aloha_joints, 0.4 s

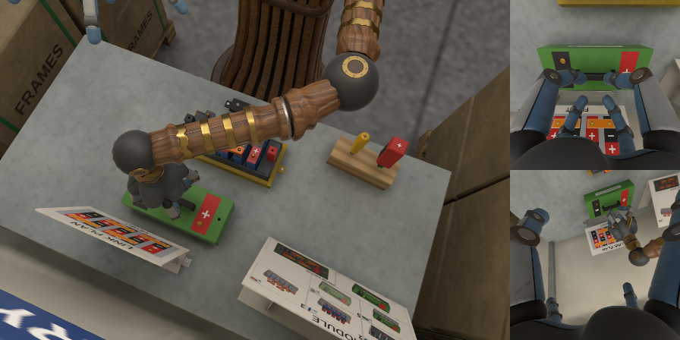R joints 52 105 -53 126 93 -97 48, 593 -147 1329, 53 10 -84, 72 47 51, 195, tips 0 -110 179, 146 0 158, 0 109 179, -146 0 157. L joints 16 91 -92 70 92 -88 9, 806 18 992, 0 0 -100, -71 71 0, 51, tips 0 35 179, 34 0 178, 0 -35 179, -35 0 178. Torso joints 301. Base. Camera 942 303 1897, -29 -12 -95, -38 92 0
[0.286, 1.591, -1.602, 1.221, 1.597, -1.542, 0.149, 0.26, 0.000, 0.035, 0.179, 0.034, 0.000, 0.178, 0.000, -0.035, 0.179, -0.035, 0.000, 0.178, 0.904, 1.826, -0.931, 2.207, 1.624, -1.695, 0.835, 1.00, 0.000, -0.110, 0.179, 0.146, 0.000, 0.158, 0.000, 0.109, 0.179, -0.146, 0.000, 0.157, 0.301, 0.000, 0.000, 0.000]

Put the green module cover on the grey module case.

[0.284, 1.576, -1.607, 1.215, 1.586, -1.534, 0.146, 0.26, 0.000, 0.035, 0.178, 0.034, 0.000, 0.178, 0.000, -0.035, 0.179, -0.035, 0.000, 0.178, 0.904, 1.826, -0.932, 2.206, 1.623, -1.694, 0.834, 1.00, 0.000, -0.110, 0.179, 0.146, 0.000, 0.157, 0.000, 0.109, 0.178, -0.146, 0.000, 0.157, 0.301, 0.000, 0.000, 0.000]
